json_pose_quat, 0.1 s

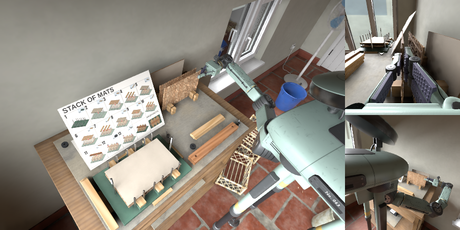R 763 17 156, -26 97 0, 97 26 0, 5. Base. Camera 22 644 891, 55 -36 -76, -44 -89 11
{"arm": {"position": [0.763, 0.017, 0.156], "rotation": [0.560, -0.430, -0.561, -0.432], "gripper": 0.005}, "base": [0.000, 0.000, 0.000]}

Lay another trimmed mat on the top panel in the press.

{"arm": {"position": [0.763, 0.017, 0.183], "gripper": 0.000}}
